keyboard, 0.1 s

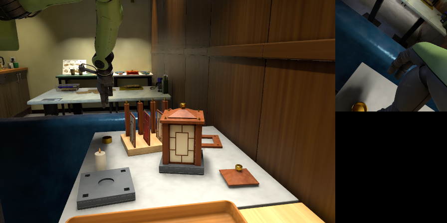R -280 217 1015, 0 100 0, -20 0 98, 66, tips 15 6 124, 24 87 125, 6 87 125, -10 40 66. Base. Camera 402, 0 25 97, 100 0 0

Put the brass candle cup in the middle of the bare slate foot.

> a1 f7
